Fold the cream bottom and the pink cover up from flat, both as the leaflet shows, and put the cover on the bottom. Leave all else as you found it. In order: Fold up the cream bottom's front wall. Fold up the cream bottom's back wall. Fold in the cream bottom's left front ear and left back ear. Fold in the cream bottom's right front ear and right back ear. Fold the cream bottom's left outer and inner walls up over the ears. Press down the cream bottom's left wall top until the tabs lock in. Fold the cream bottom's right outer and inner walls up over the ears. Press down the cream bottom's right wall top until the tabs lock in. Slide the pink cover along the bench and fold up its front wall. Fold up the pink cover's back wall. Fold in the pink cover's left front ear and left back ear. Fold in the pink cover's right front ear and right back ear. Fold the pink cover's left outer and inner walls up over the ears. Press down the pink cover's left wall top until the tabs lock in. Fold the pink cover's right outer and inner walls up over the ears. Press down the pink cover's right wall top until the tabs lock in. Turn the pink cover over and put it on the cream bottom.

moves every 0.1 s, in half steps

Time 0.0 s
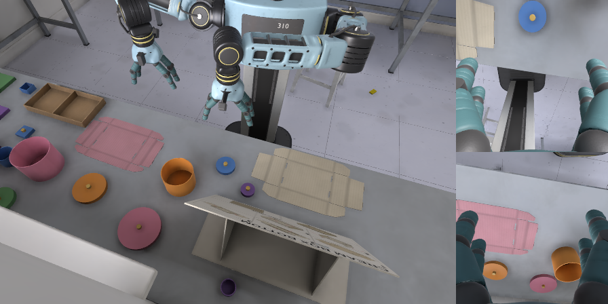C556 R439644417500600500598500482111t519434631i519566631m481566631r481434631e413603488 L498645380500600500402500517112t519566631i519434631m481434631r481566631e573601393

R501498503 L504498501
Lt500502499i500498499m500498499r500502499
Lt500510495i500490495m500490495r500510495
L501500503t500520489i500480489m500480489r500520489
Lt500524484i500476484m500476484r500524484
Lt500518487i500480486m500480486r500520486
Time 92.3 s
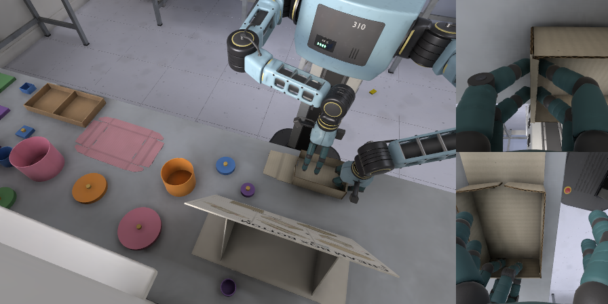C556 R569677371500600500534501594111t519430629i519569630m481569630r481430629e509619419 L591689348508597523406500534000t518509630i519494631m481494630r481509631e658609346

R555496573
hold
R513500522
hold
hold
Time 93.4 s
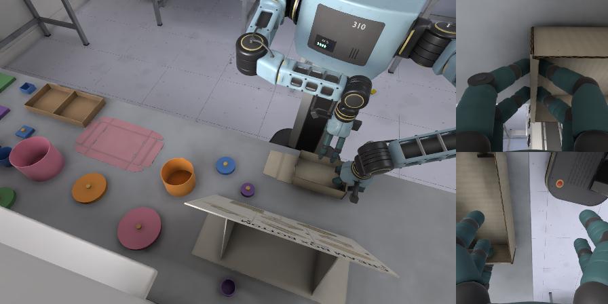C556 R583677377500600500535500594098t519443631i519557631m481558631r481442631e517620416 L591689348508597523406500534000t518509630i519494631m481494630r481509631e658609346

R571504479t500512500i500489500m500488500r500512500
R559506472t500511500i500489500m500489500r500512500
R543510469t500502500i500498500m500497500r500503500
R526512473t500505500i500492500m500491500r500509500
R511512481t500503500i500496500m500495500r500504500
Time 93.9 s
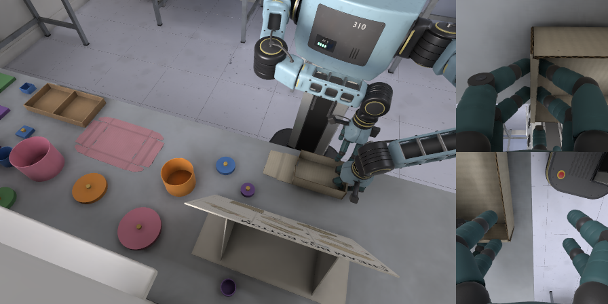C556 R594679372500600500535500594073t519456631i519545631m481545631r481456631e529621412 L591689348508597523406500534000t518509630i519494631m481494630r481509631e658609346

hold
R499504496t500504500i500496500m500495500r500505500
Rt500501500i500499500m500499500r500501500
Rm500501500
R499498502t500499500m500502500r500498500 Li500536471
Rt500499500
hold
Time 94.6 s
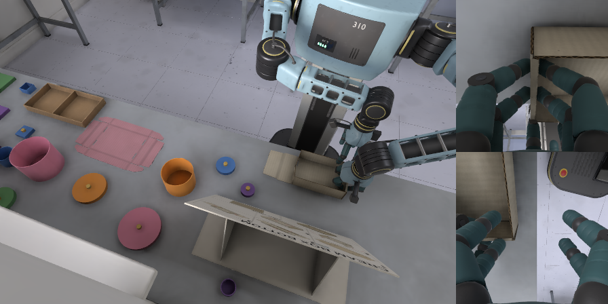C556 R594680370500600500535500594065t519459631i519541631m481541631r481459631e530621412 L591689348508597523406500534000t518509630i519494631m481494630r481509631e658609346

hold
hold
R499498504
hold
hold
R499498502
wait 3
R499504504 L499502502t500478488i500533474m500533475r500466476
R499510504 L499506502t500480490i500531477m500531478r500468479
R499514504 L499510504t500481490i500530478m500530479r500469480
R499516502 L499512504t500482491i500529480m500529481r500470482
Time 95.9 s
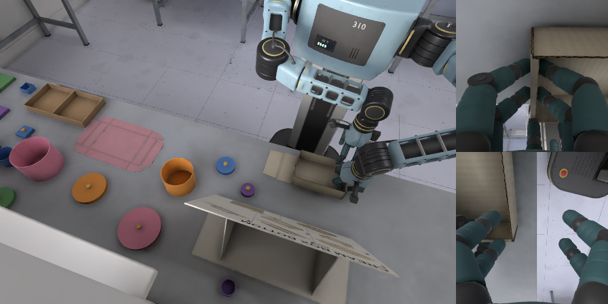C556 R594681370500600500535500594065t519459631i519541631m481541631r481459631e530621412 L591689348508597523406500534000t518509630i519494630m481494630r481509631e657609346

R499516502 L501514503i500528480m500528481r500471482e496502499
R500518500 L501516503t500483492i500528481m500528482r500472483e496502499
R498520499 L501518503i500527482m500527482e496502499
R498520499 Lm500527483e496506499
L499518502t500482491i500526484
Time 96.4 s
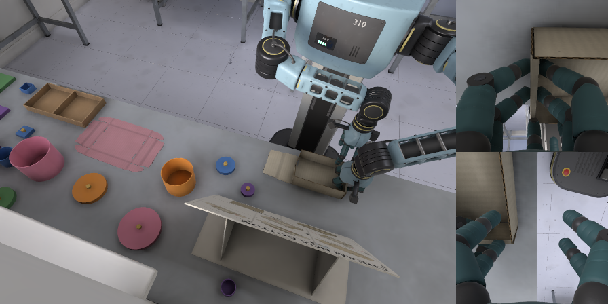C556 R594682370500600497535503594065t519459631i519541631m481541631r481459630e529621412 L591690348508597523406500535000t518510630i519494630m481494630r481510631e657609346

Rr500500502 Li500525484m500526484
Lr500473484
Rr500501503
hold
hold
R500506500t500512500i500489500m500488500r500513502 L499510504t500491496i500513493m500514493r500485493
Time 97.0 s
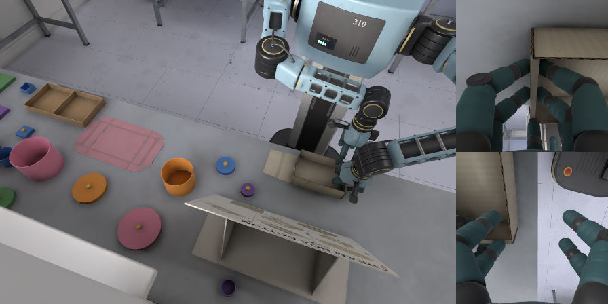C556 R594682370500600496535504594065t519459631i519541631m481541631r481459630e529621412 L591690348508597523406500535000t518510630i519494630m481493630r481509631e657609346

R497496503r500513501 L499502504t500499500i500500501m500501500r500501500
R487484506t500512500i500489500m500488500 L499498504t500502500i500498500m500498500r500502500
R471474515m500495500r500512500 L499488504t500504500i500497500m500497500r500504500
R437464528t500504500i500494500m500495500r500511500 L501450504t500511500i500488500m500488500r500510500
R402460542503498499500t500504499i500493499m500494499r500503499 L500412506498498499500t500525500i500475500m500474500r500523500
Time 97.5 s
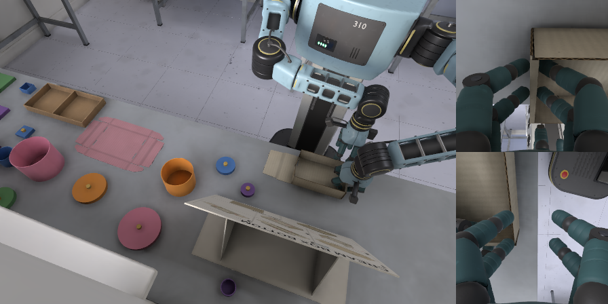C556 R590679371500600499535501594038t519474631i519528632m481528631r481471631e525620413 L591688348508597523406500535011t518515630i519488630m481488631r481514631e657608346

R379462542495486496500t500510497i500484496m500484496r500511497e373490548 L497418508496486499500t500532500i500466500m500466500r500531500
R368466536486472493500t500501500i500499500m500499500r500502500e362494566 L495446507494470498500t500535500i500462500m500462500r500537500e511476506
R380472521472456488500t500497501 L491476507493450495500t500535498i500464499m500464499r500536499
R394478507465442485500i500506501r500498501 L490492509491434495500t500536490i500460490m500461490r500540490
R410482498459434483500 L490496511489424494500t500524490r500528489
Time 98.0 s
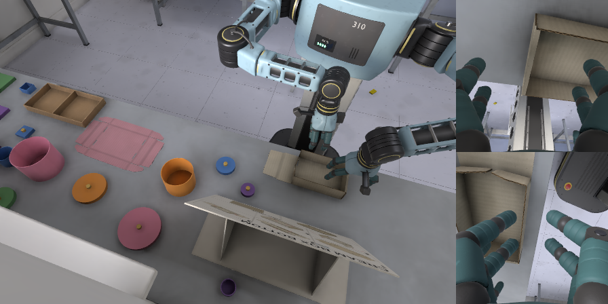C556 R568673376507599488517510598032t519475631i519524631m481524631r481475631e500619425 L590678349505598521401502514112t518569629i519436630m481436630r481564630e660604347

R415482493456430480500m500501500 L490498511487418493500
R420484491456428480500 L488498511487418493500
R419486490454428479500 L485500512487418493500
R419486488454428479500 L485500512487418495500e492492499
R419486488454428479500 L487500512487418495500e492488499
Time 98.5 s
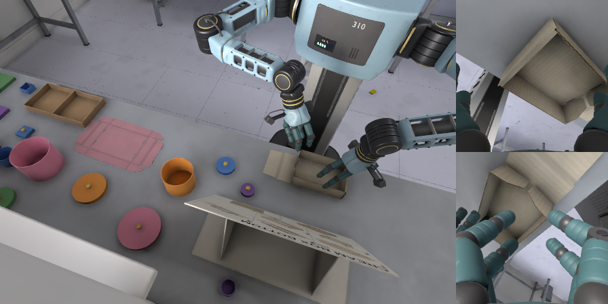C556 R553669374531590470475538589034t519475631i519525631m481525631r481475631e483622446 L588678350500599514408505460112t518581621i519419622m481420622r481581621e661603348

R420486486452428481500 L487498512487416495500
R421486484452430481500 L487500512487416493500
R424486486454432481500 L488500511487416493500
R433488487460440481500 L488504511487420493500
R452490491471456487500 L488518509489430496500
